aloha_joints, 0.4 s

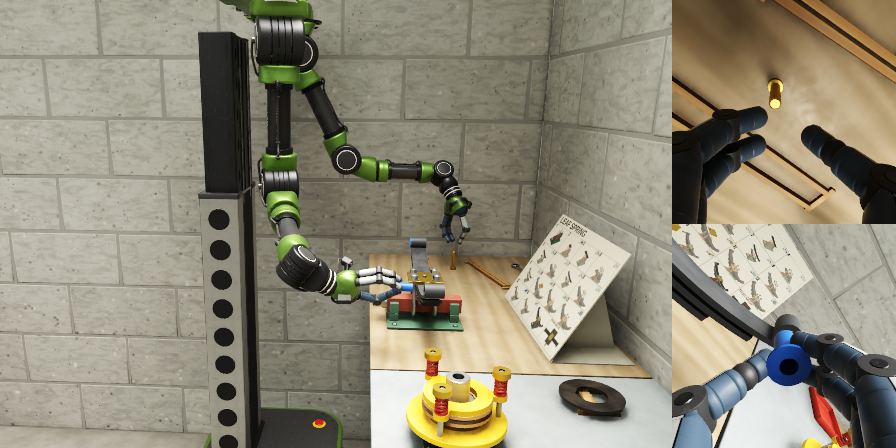R joints 74 -12 86 56 -88 -71, 379 -444 1006, 100 2 1, 1 -50 87, 8, tips 0 -13 144, 12 13 146, -12 12 146. L joints 6 18 69 39 -67 114, 622 212 955, 2 -4 -100, 63 -78 4, 25, tips 0 21 145, 12 -20 146, -12 -20 146. Torso joints 830. Base. Camera 306 -1636 1435, -5 97 -23, 100 6 1
[0.113, 0.320, 1.209, 0.673, -1.173, 1.984, 0.20, 0.000, 0.021, 0.145, 0.012, -0.020, 0.146, -0.012, -0.020, 0.146, 1.297, -0.218, 1.508, 0.973, -1.533, -1.245, 0.07, 0.000, -0.013, 0.144, 0.012, 0.013, 0.146, -0.012, 0.012, 0.146, 0.830, 0.000, 0.000, 0.000]

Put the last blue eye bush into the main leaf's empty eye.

[0.107, 0.346, 1.163, 0.628, -1.154, 2.006, 0.20, 0.000, 0.022, 0.145, 0.012, -0.021, 0.147, -0.012, -0.020, 0.147, 1.282, -0.205, 1.488, 0.980, -1.497, -1.218, 0.00, 0.000, 0.003, 0.137, 0.012, -0.004, 0.139, -0.012, -0.004, 0.139, 0.830, 0.000, 0.000, -0.001]
